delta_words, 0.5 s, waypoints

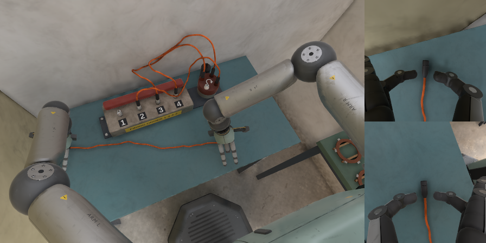R 241 883 308, 36 93 1, 6 -1 -100, 29, tips 0 -24 129, 23 100 132, 0 22 131, -23 102 129. L -449 886 273, -36 93 -3, -5 1 100, 29, tips 0 24 129, 23 -102 130, 0 -22 130, -23 -101 131. Base. Camera 927, 5 91 41, 100 -5 0

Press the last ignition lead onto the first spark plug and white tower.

R right 2 down 40 away 3 tipaway 0 close 1t500500500i500504496m500500500r500500500 L right 3 down 36 away 2 tipaway 0 close 1t500501500i500500500m500500500r500498498 B500500500
